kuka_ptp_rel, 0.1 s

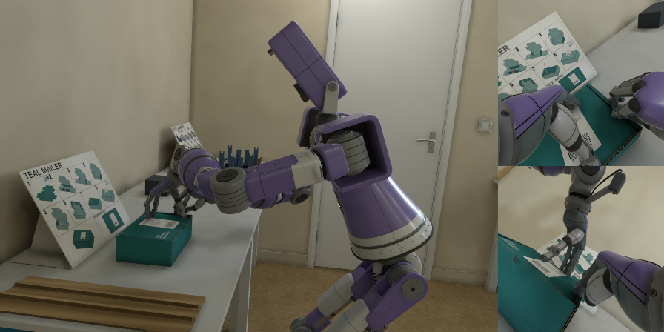R joints 38 41 -34 117 -23 -31 61, 557 -130 870, 69 19 -70, 68 19 71, 0, tips 12 50 119, 22 45 124, 2 52 127, -13 47 121. L joints 97 14 -72 83 48 -74 51, 584 -60 882, -13 -7 -99, -95 28 11, 96, tips 15 12 123, 21 -104 125, 3 -108 125, -12 -106 121. Torso joints 396. Base. Camera 313 1285 1314, 1 -98 -19, -100 -2 6

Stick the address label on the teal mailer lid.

R: SET_thumb({thumb_x -0.1, thumb_y -2.7, thumb_z 1.6})
R: SET_index({index_x 0.0, index_y 1.6, index_z 0.5})
R: SET_middle({middle_x 0.1, middle_y 0.7, middle_z 1.0})
L: PTP_REL {A1 -0.55, A2 0.80, A3 -0.10, A4 2.95, A5 -0.67, A6 -1.19, A7 1.71}
L: GRIP(95.9)
